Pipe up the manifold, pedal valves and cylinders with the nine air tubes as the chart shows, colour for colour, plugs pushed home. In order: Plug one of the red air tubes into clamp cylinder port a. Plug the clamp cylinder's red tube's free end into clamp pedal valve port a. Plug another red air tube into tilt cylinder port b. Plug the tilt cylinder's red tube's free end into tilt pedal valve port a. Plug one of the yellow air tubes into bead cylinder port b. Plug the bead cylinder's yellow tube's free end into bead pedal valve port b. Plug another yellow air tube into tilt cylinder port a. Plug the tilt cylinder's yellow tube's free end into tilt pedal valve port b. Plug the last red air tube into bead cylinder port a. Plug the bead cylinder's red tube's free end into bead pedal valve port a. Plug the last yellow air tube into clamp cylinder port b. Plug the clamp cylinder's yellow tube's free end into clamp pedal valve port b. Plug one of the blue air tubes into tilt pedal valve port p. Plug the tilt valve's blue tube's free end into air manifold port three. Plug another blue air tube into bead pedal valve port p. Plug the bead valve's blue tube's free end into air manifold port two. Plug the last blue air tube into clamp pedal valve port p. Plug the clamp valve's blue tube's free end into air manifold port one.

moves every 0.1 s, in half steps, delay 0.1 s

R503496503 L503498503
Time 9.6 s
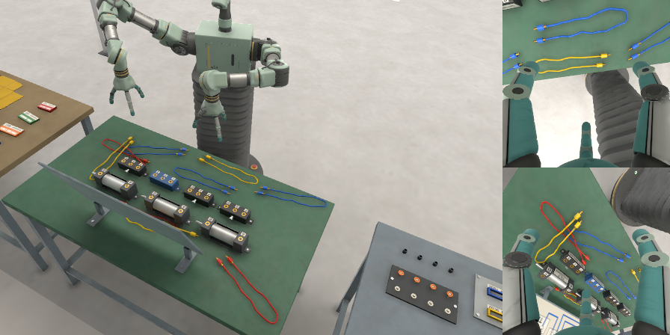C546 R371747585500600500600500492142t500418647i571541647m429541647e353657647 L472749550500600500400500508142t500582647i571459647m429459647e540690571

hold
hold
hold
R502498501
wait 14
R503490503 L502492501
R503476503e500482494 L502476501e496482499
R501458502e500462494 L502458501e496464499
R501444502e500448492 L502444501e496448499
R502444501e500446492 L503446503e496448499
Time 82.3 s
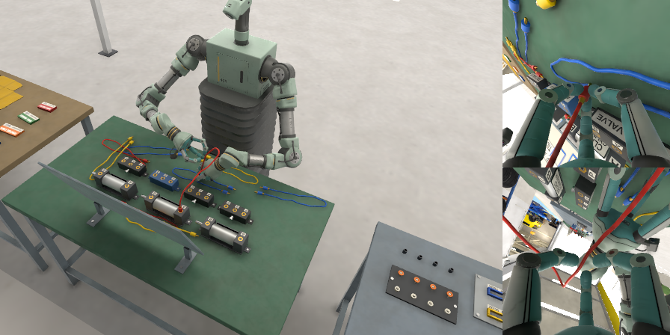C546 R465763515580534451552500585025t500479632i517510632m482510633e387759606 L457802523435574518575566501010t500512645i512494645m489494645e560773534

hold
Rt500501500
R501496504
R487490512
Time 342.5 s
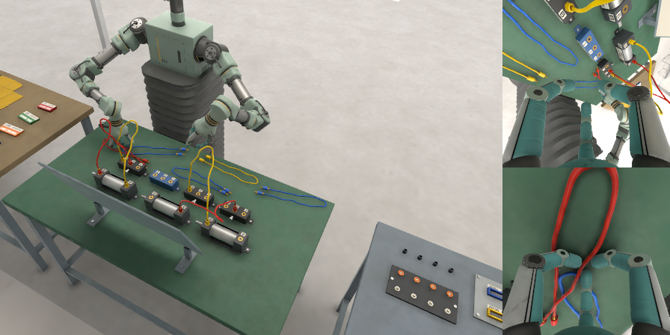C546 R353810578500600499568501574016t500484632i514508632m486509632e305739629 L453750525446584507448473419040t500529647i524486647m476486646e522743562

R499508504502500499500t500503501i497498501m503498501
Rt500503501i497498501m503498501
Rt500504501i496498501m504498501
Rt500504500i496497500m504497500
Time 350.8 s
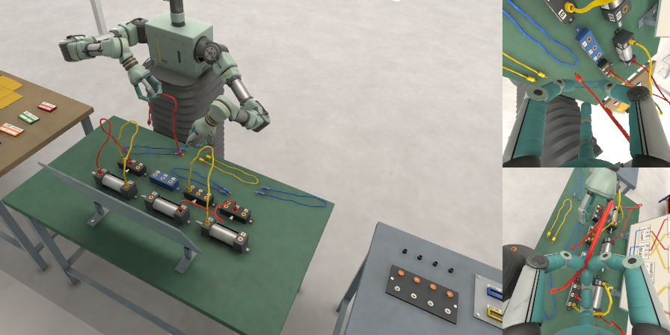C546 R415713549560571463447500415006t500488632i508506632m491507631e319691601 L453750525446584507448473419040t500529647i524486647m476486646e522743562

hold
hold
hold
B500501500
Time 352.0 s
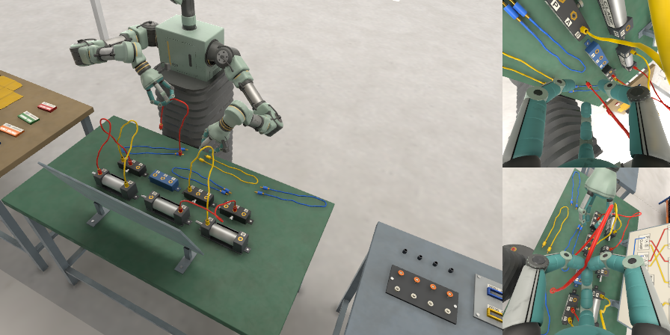C546 R431713541560571463447500415006t500488632i508506632m491507631e333691594 L469750517446584507448473419040t500529647i524486647m476486646e537743555

B500553502
B500556501
B500559501
B500561502
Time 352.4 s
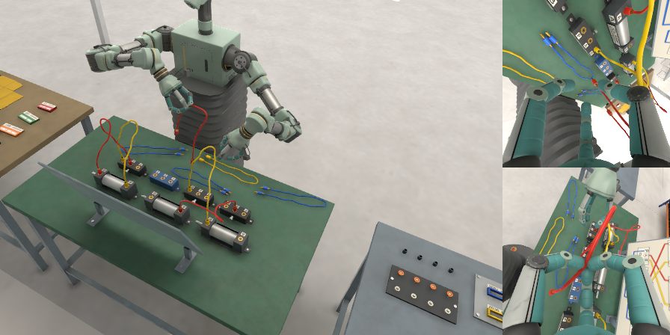C546 R449713532560571463448500415006t500488632i508506632m491507631e353691583 L487750508446584506448473419040t500529647i524486647m476486646e557743546

B500562502
B499562502
B499562502
B500561501
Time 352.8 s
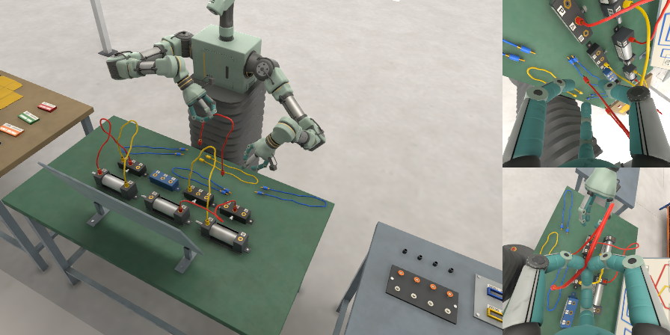C546 R474714520560571463448500415006t500488632i508506632m491507631e377691571 L512750496446584506449473419040t500529647i524486647m476486646e581743534

B500558501
B500555502
B500552502
B500548501
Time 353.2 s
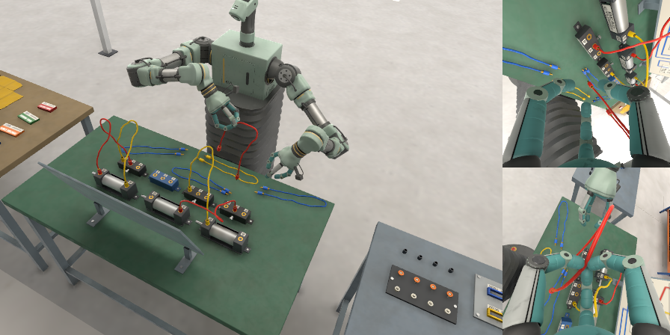C546 R500713507561571464449500414006t500488632i508506632m491507631e400691560 L538750484446584506449473418040t500529647i524486647m476486646e604743524

B500543501
B500537501
B500531501
B500525501
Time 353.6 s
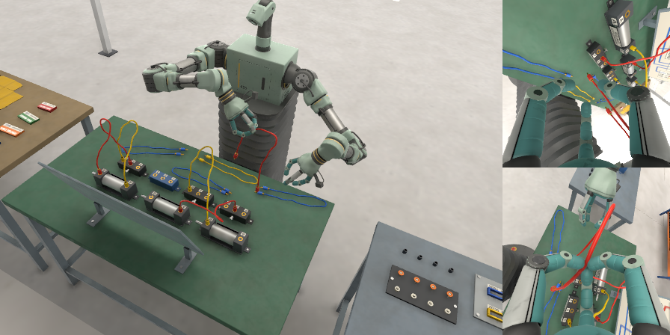C546 R514713500561571464449500414006t500488632i508506632m491507631e417691551 L553750477446584506449473418040t500529647i524486647m476486646e621743516

B500519500
B500512500
hold
hold
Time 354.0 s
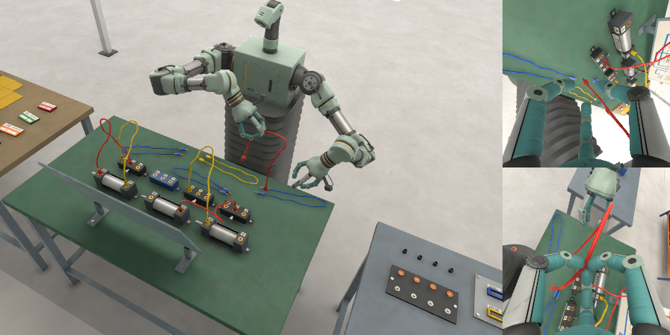C546 R522713496561571464449500414006t500488632i508506632m491507631e425691547 L561750473446584506449473418040t500529647i524486647m476486646e629743512

hold
hold
hold
hold
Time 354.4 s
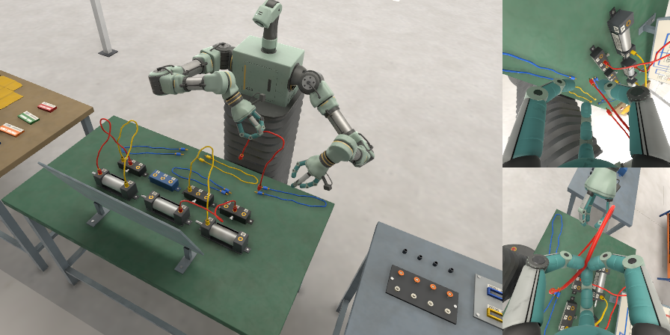C546 R521713497561571464449500414006t500488632i508506632m491507631e425691547 L560750474446584506449473418040t500529647i524486647m476486646e629743512

hold
hold
R495496505 L496496507
L492502523500500506500
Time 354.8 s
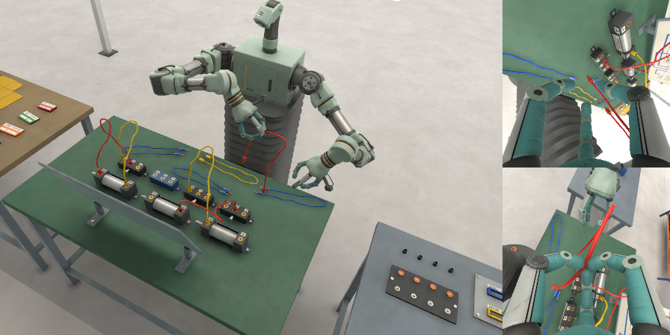C546 R522713497561571464449500414006t500488632i508506632m491507631e425691547 L561750473446584506449473418040t500529647i524486647m476486646e629743512

L490508538501500510500
L489514549502500514500
L490512546502502514500
L493508535
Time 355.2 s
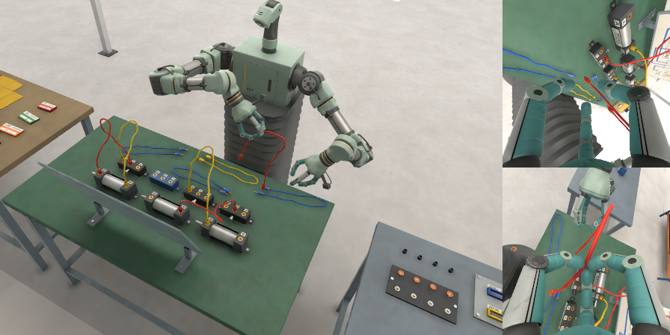C546 R522713497561571464449500414006t500488632i508506632m491507631e425691547 L559751477442581506451471418040t500529647i524486647m476486646e630747515

hold
L496500509501500502500
L497498505
hold
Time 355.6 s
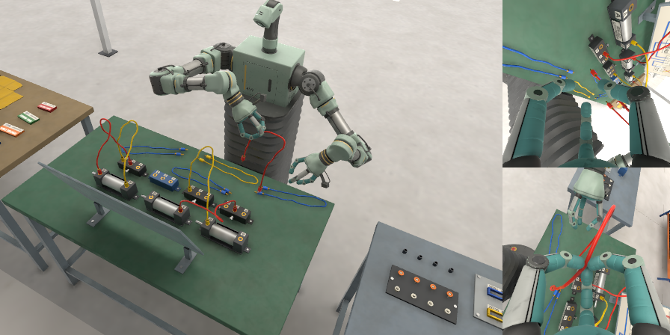C546 R522713497561571464449500414006t500488632i508506632m491507631e425691547 L558752481439579507451469418040t500529647i524486647m476486646e630750519

hold
hold
hold
hold
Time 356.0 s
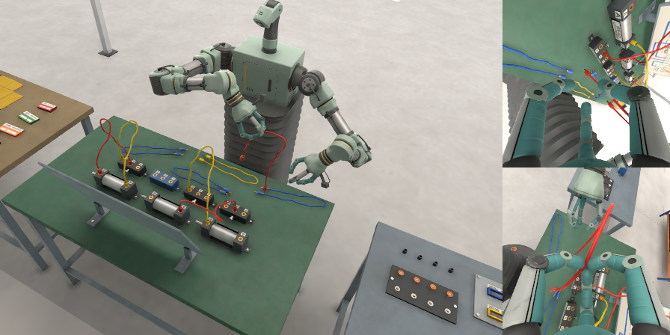C546 R522713497561571464449500414006t500488632i508506632m491507631e425691547 L558752481439579507451469418040t500529647i524486647m476486646e630750519

hold
hold
hold
hold
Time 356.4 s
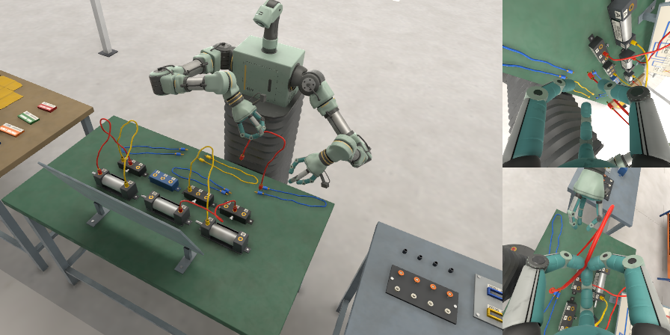C546 R522713497561571464449500414006t500488632i508506632m491507631e425691547 L558752481439579507451469418040t500529647i524486647m476486646e630750519

hold
hold
hold
hold
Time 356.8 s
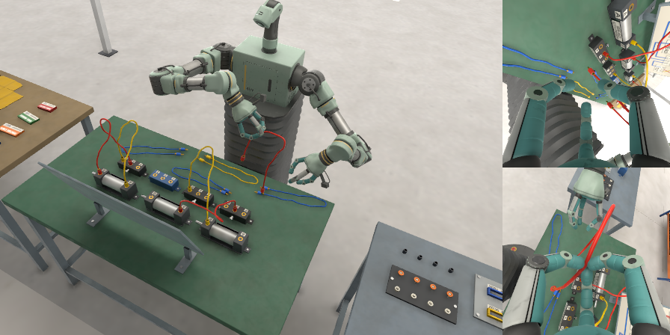C546 R522713497561571464449500414006t500488632i508506632m491507631e425691547 L558752481439579507451469418040t500529647i524486647m476486646e630750519

hold
hold
hold
hold
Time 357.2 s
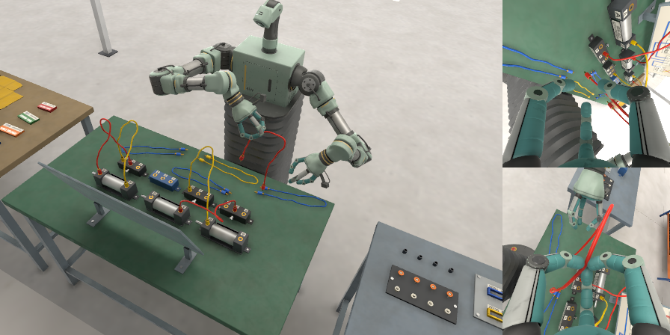C546 R522713497561571464449500414006t500488632i508506632m491507631e425691547 L558752481439579507451469418040t500529647i524486647m476486646e630750519

hold
hold
hold
hold
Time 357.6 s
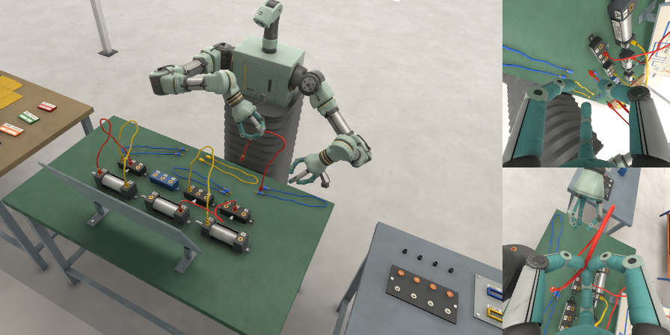C546 R522713497561571464449500414006t500488632i508506632m491507631e425691547 L558752481439579507451469418040t500529647i524486647m476486646e630750519

hold
hold
hold
hold
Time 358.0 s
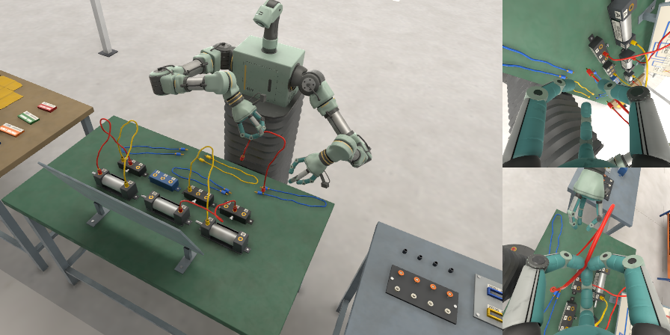C546 R522713497561571464449500414006t500488632i508506632m491507631e425691547 L558752481439579507451469418040t500529647i524486647m476486646e630750519

hold
hold
hold
hold
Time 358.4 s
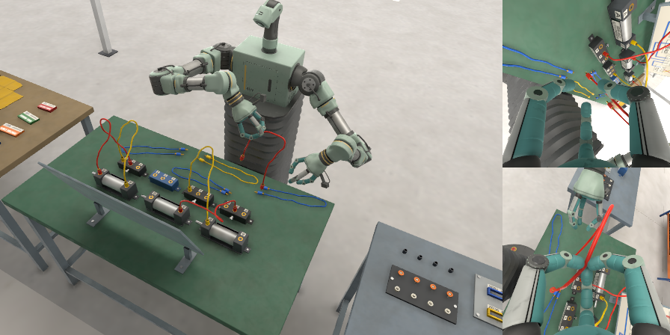C546 R522713497561571464449500414006t500488632i508506632m491507631e425691547 L558752481439579507451469418040t500529647i524486647m476486646e630750519

hold
hold
hold
hold
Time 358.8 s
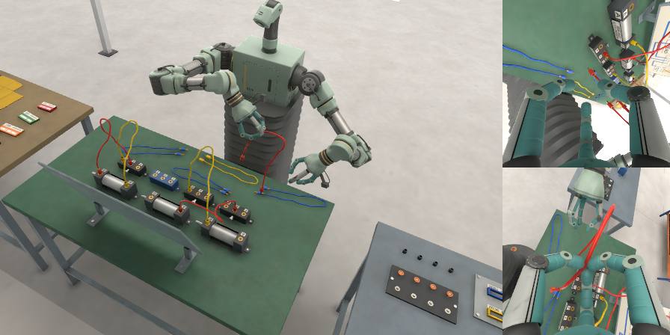C546 R522713497561571464449500414006t500488632i508506632m491507631e425691547 L558752481439579507451469418040t500529647i524486647m476486646e630750519

hold
hold
hold
hold
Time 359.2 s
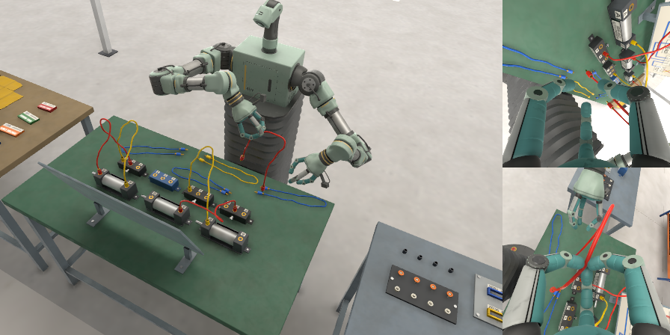C546 R522713497561571464449500414006t500488632i508506632m491507631e425691547 L558752481439579507451469418040t500529647i524486647m476486646e630750519

hold
hold
hold
hold
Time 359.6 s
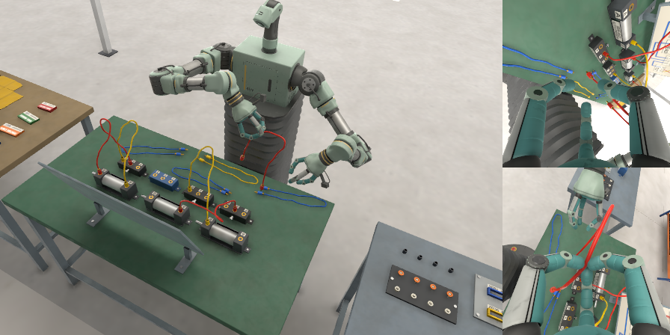C546 R522713497561571464449500414006t500488632i508506632m491507631e425691547 L558752481439579507451469418040t500529647i524486647m476486646e630750519

hold
hold
hold
hold
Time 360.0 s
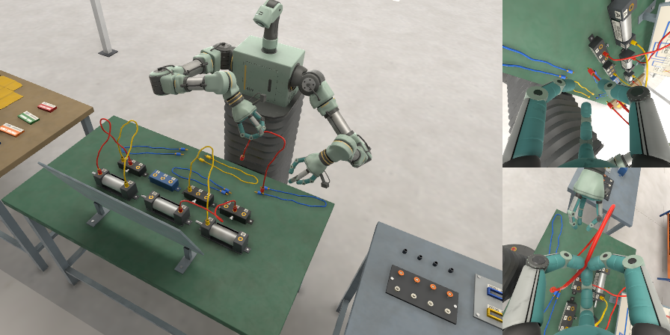C546 R522713497561571464449500414006t500488632i508506632m491507631e425691547 L558752481439579507451469418040t500529647i524486647m476486646e630750519

hold
hold
hold
hold
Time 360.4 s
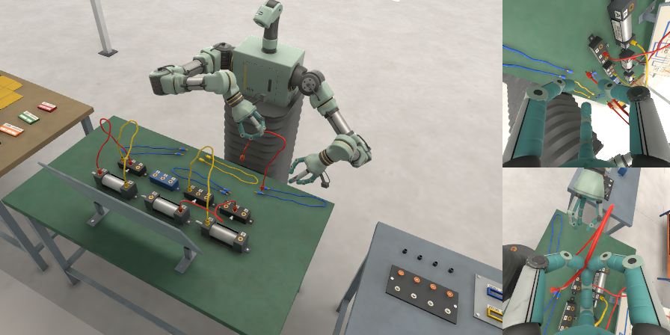C546 R522713497561571464449500414006t500488632i508506632m491507631e425691547 L558752481439579507451469418040t500529647i524486647m476486646e630750519

hold
hold
hold
hold
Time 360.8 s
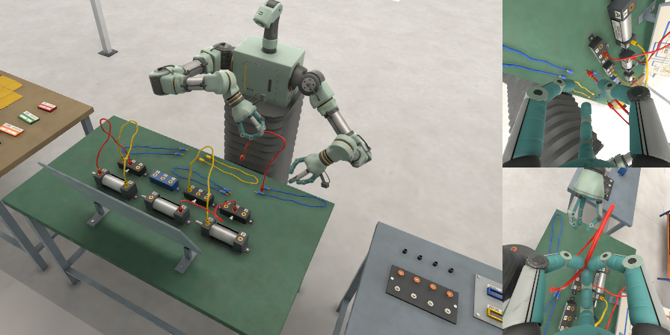C546 R522713497561571464449500414006t500488632i508506632m491507631e425691547 L558752481439579507451469418040t500529647i524486647m476486646e630750519

hold
hold
hold
hold
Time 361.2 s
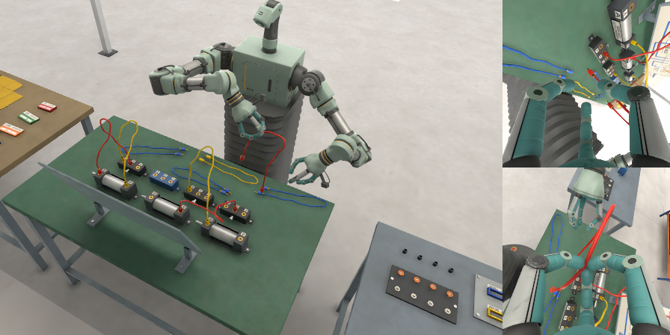C546 R522713497561571464449500414006t500488632i508506632m491507631e425691547 L558752481439579507451469418040t500529647i524486647m476486646e630750519

hold
hold
hold
hold
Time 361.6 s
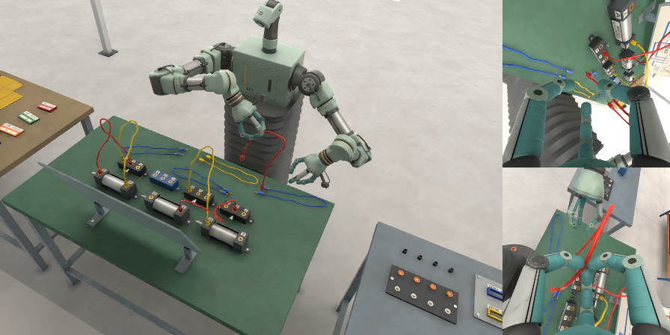C546 R522713497561571464449500414006t500488632i508506632m491507631e425691547 L558752481439579507451469418040t500529647i524486647m476486646e630750519

R499522504 L492520508
R500550506 L483546513
R500580506 L470580521e452576536
R500596508 L461604525e437596551
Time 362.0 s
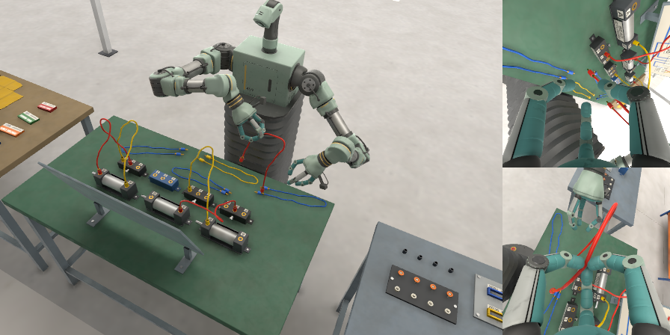C546 R522716497561571464449500414006t500488632i508506632m491507631e425693547 L558755482439579507452469418040t500529647i524486647m476486646e629753520

R500592508 L458614528e428600561
R500578508 L460610528e426592564
R502558506 L467592524
R501546504 L476570519
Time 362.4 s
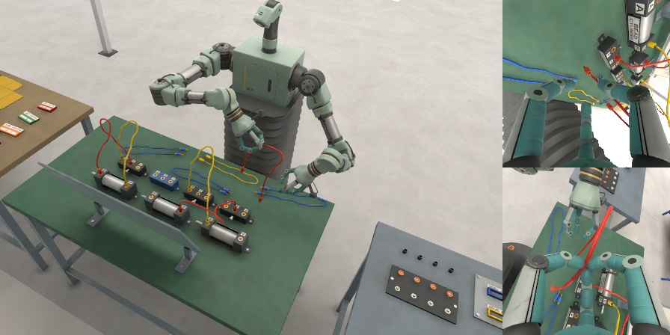C546 R522732497561571464449500414006t500488632i508506632m491507631e424703548 L551774486438578507451469418040t500529647i524486647m476486646e619767529

R501538504 L485544514
R499532504
R499522504
hold
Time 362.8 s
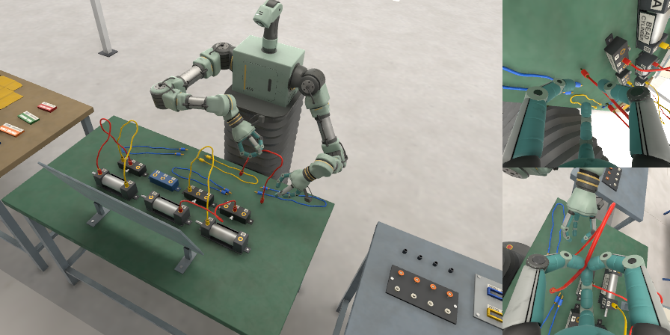C546 R522739498561571464449500414006t500488632i508506632m491507631e424707548 L548782488439579507451469418040t500529647i524486647m476486646e613774535

R499502502
hold
hold
hold
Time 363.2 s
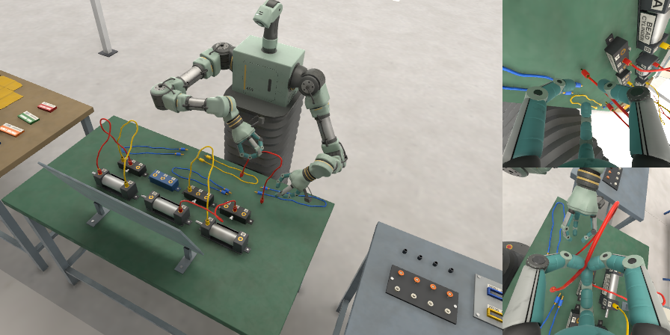C546 R522740498561571464449500414006t500488632i508506632m491507631e424709548 L548782488439579507451469418040t500529647i524486647m476486646e613774535

hold
hold
hold
hold
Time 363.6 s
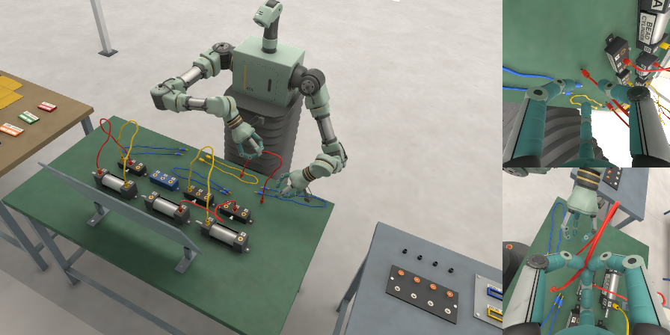C546 R522740497561571464449500414006t500488632i508506632m491507631e424709548 L548782488439579507451469418040t500529647i524486647m476486646e613774535

hold
hold
hold
hold
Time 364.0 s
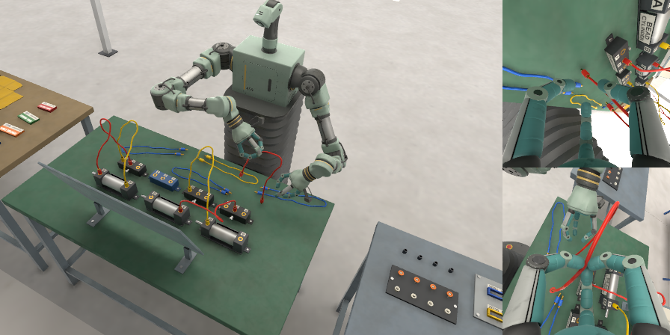C546 R522740497561571464449500414006t500488632i508506632m491507631e424709548 L548782488439579507451469418040t500529647i524486647m476486646e613774535

hold
hold
hold
L483514505501512498500
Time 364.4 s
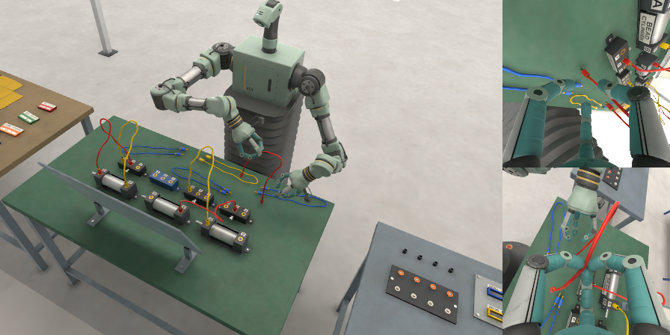C546 R522740497561571464449500414006t500488632i508506632m491507631e424709548 L548782488439579507451469418040t500529647i524486647m476486646e613774535

L464534506503526497500
L446556509505538495500
L435568514505542495500
L436572518503534497500e439518488
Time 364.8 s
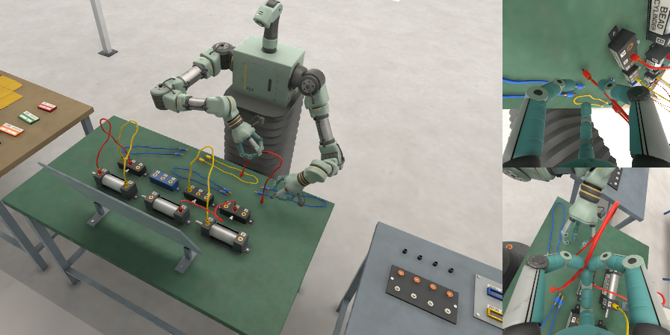C546 R522740498561571464449500414006t500488632i508506632m491507631e424709548 L544786488441579514443471423040t500529647i524486647m476486646e609775533

L441570520501522498500
L452562522
L460552521
L475534515
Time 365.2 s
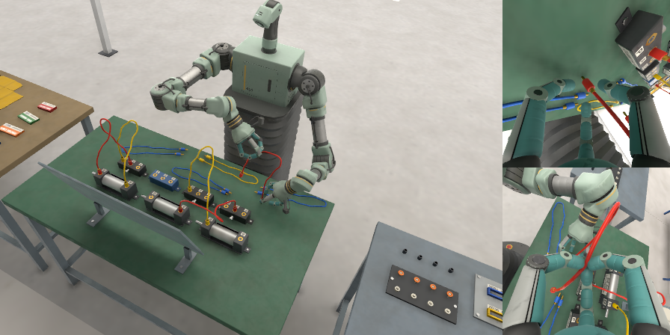C546 R522740497561571464449500414006t500488632i508506632m491507631e424709548 L534799491445580525431474432040t500529647i524486647m476486646e600778532

hold
L495504504500500500500
hold
L499498502
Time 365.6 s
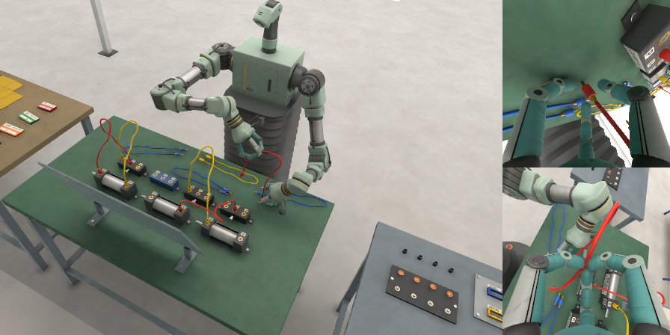C546 R522740498561571464449500414006t500488632i508506632m491507631e424709548 L532802492445580525431474433040t500529647i524486647m476486646e596781535

hold
hold
hold
hold
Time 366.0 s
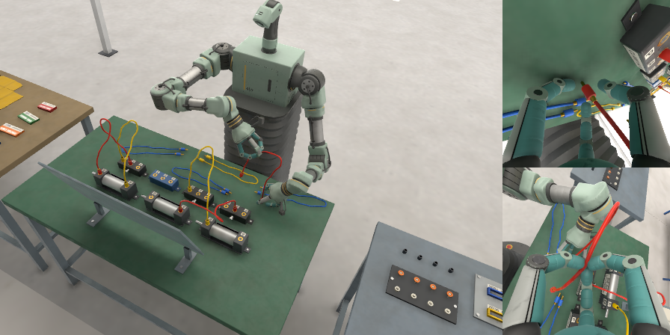C546 R522740497561571464449500414006t500488632i508506632m491507631e424709548 L532802492445580525431474433040t500529647i524486647m476486646e596781535

hold
hold
hold
hold
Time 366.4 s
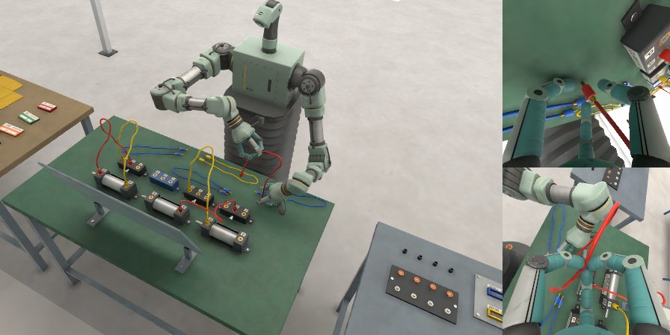C546 R522740497561571464449500414006t500488632i508506632m491507631e424709548 L532802492445580525431474433040t500529647i524486647m476486646e596781535

hold
L498496501t500494500i495503500m503502501
hold
L498494501t500494499i495503499m504503500
